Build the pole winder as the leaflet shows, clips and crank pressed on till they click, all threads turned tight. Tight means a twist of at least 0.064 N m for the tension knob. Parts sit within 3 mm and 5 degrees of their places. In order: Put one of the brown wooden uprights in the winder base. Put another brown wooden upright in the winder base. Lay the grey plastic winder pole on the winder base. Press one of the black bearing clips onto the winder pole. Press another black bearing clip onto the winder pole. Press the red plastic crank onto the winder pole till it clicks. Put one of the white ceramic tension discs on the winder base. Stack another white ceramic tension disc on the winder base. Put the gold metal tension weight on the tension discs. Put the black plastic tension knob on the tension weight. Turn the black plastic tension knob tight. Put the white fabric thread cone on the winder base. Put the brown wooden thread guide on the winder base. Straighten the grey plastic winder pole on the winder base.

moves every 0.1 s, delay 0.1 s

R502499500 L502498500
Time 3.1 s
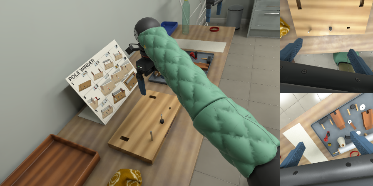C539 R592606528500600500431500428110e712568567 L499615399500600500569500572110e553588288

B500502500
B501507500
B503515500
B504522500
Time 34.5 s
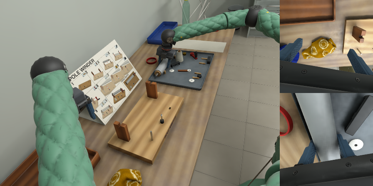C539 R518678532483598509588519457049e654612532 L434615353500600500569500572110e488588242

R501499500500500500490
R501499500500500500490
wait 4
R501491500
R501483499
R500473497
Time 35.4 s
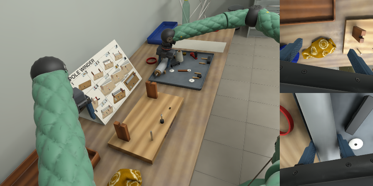C539 R518675532483598508588519457049e654610532 L434615354500600500569500572110e488588242

R498468493e488486496
R492468483500500499500
R485473473499501499500
R478478462499501498500
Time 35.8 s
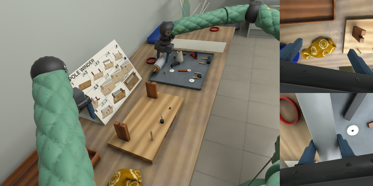C539 R514663525484598508588518456049e649604530 L434615353500600500569500572110e488589242

R475480456499500498500
R472479451499500498500
R473479451499500498500
R473479450499500498500e455489479
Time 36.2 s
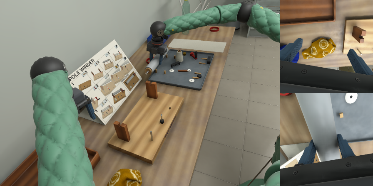C539 R502655505487599506588514455049e634600524 L433615353500600500569500572110e488588242

R474479450499500498500e455489477
R476480449499500498500e456491476
R478482447499500498500e458493475
R479483446499501498500e460494474
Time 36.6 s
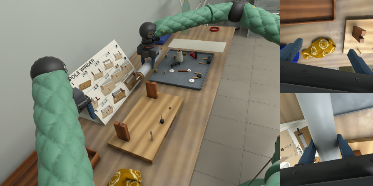C539 R490647483490599505589511455049e618594515 L434615353500600500569500572110e488588242

R482485446499501498500e460496473
R485487444499500498500e462495472
R487488444499500498500
R489489443499500498500
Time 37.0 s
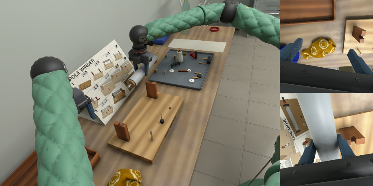C539 R482642459494600503588507454049e604590505 L434615353500600500569500572110e488588242

R490490442499500498500
R492491441499500498500
R493491441499501498500
R493492442499501498500
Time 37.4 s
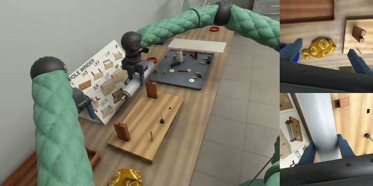C539 R477639434497600502588503453049e591587493 L434615353500600500569500572110e488588242

R494493444499500498500
R495500456499500499500
R497508467499500499500
R499513483
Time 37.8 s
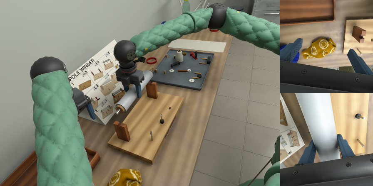C539 R474640414500600500588500453049e582587482 L434615353500600500569500572110e488588243

R501513494
R502508499
hold
hold
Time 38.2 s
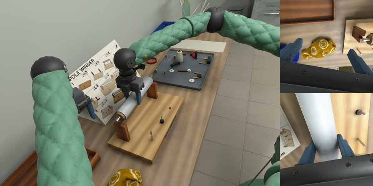C539 R474645412500600500588500453049e581589482 L434615354500600500569500572110e488588242

hold
hold
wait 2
R502497501
hold
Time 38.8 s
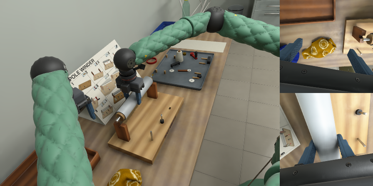C539 R474645412500600500588500453049e581589482 L434615353500600500569500572110e488588242

hold
hold
R502499501
R503500501502500499500
R503501501503500499500
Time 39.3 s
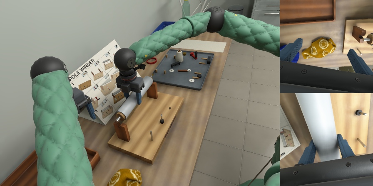C539 R474645413500600501588500453049e581589482 L434615353500600500569500572110e488588242

R502501500502500499500
R502502500501500499500
R502502500
R501502499
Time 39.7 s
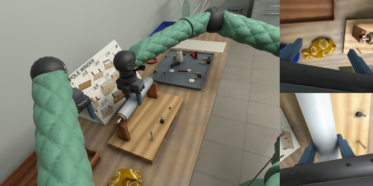C539 R474647413502600503588500453049e580589481 L434615353500600500569500572110e488588242

R500502498
R500502497
R501503498499500501500
R502503500498500502500
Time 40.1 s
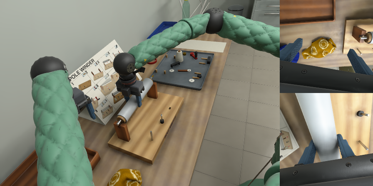C539 R474649412502600503588500453049e579590481 L434615353500600500569500572110e488588242

R502502501498500502500
R502502501498500501500
R502503501
R502503501
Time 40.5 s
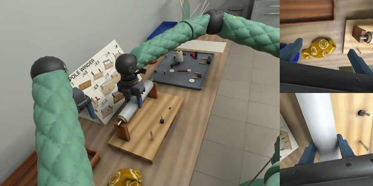C539 R474651412500600500588500453049e580592483 L434615353500600500569500572110e488588242

R501503500
R501503500
R502503500
R502502500
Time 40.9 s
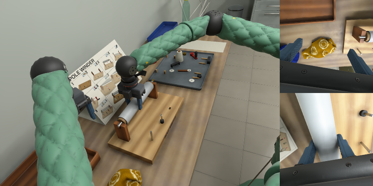C539 R474653412500600500588500453049e580593483 L434615353500600500569500572110e488588242

R502501500
R501501500
R501501500
hold
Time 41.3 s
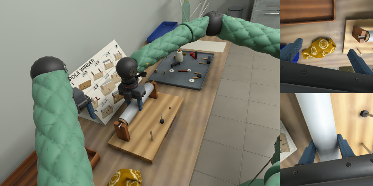C539 R474655412500600500588500453049e580594483 L434615353500600500569500572110e488588242

hold
hold
R502499500500500500529
hold
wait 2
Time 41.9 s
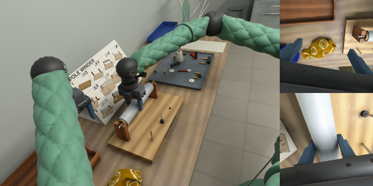C539 R474655412500600500588500453072e580594483 L434615353500600500569500572110e488588242

hold
hold
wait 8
R501490500
R502480500
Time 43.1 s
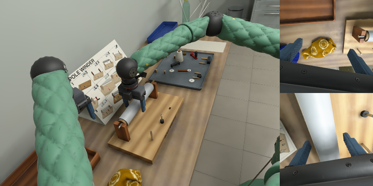C539 R474654412500600500588500453078e580594483 L434615353500600500569500572110e488588242

R503469501
R505463506500499500500
R512468520500496500500
R520480536500492500500
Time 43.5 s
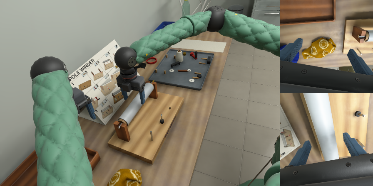C539 R476641416500600500589500455078e584587485 L434615353500600500569500572110e488588243

R526492548500489500500
R529499553500488500500
R529501554500488500500
R529500553500488500500
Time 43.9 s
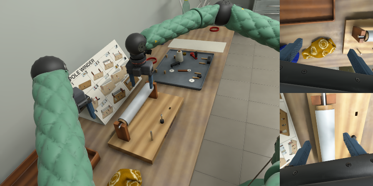C539 R488640438499600500596501471078e599588500 L434615354500600500569500572110e488588242

R530501553500487499500
R530502553500487499497
R530503554500488500500
R529504554500488500500
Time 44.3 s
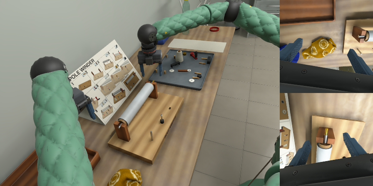C539 R501641461500600500599500490075e616592514 L434615353500600500569500572110e488588242

R529506554500488500500
R530508555500487500500
R529509553500487500500
R529510553501488500500
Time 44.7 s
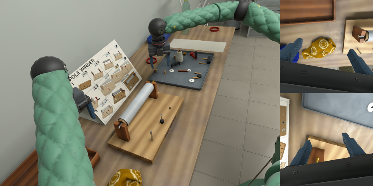C539 R513645484499600499600501509075e634597524 L434615353500600500569500572110e488588242

R529512553501488500500e531512514
R529513553500488499500e529512512
R528513552500488500500e530513511
R528514552500488500500e527513509
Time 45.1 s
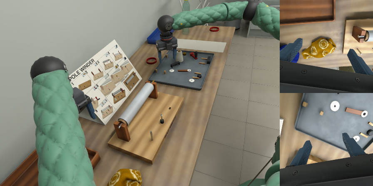C539 R525651507500600500596500527075e650602530 L434615353500600500569500572110e488588242

R529514553500487500500
R528516549500488500500
R523522540501491500500
R516528530501493500500
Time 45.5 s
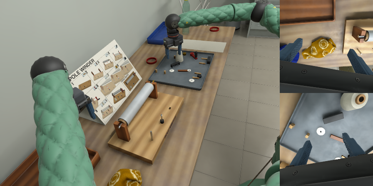C539 R536657526500600499591500542075e661606532 L434615353500600500569500572110e488589242

R509526516
R504519505
R502509501
R502503500500500500500
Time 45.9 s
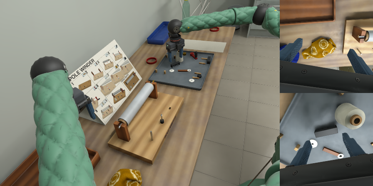C539 R539668532500600500589500546075e666612534 L434615353500600500569500572110e488589242

hold
hold
R501505500e493501500 Le497492505
R501512501
R501514501500500501500
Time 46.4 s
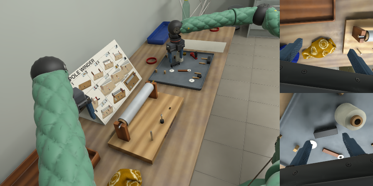C539 R539670532500600500589500546075e666612534 L434615354500600500569500572110e488587242

R501515500
R501513500
R501512500
R502509500
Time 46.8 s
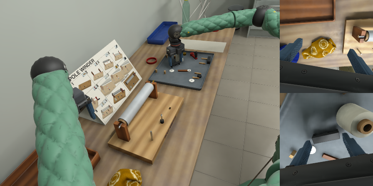C539 R539677532500600500589500546075e666615534 L434615353500600500569500572110e488588242

R502506500
R501503500
hold
hold
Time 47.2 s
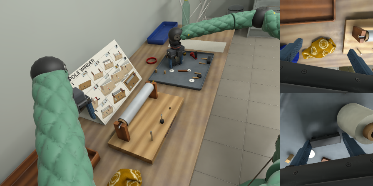C539 R538679532499600500589501546075e666616534 L434615353500600500569500572110e488588242

R502499500500500500460
R502499500500500500460
R501498500500500500460
R501498500500500500460
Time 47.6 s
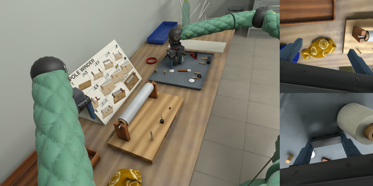C539 R539679532500600500589500546064e666616534 L434615353500600500569500572110e488588242

R501499500500500500490
R502499500500500500490
R502499500500500500490
R501498500
hold
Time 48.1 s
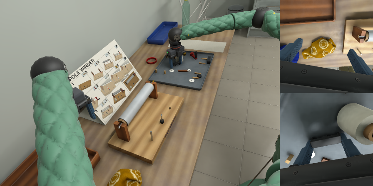C539 R539679532500600500589500546064e666616534 L434615353500600500569500572110e488588242

hold
hold
R501491499
R501482498
R498475492500501501500
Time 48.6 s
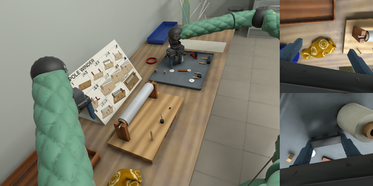C539 R538676532500600500589500546064e666614534 L434615353500600500569500572110e488588242

R493472483500503500500
R485473470500506500500
R479477459500508500500e467488493
R475477450500509500500
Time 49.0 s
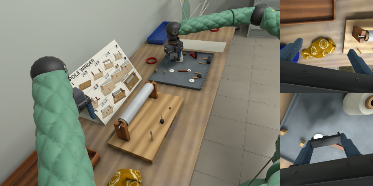C539 R533667522499600500591501540064e662611533 L434615353500600500569500572110e488588242

R474476449500510500500
R474477448500510500500
R475477449499510500500
R475477448499510501500
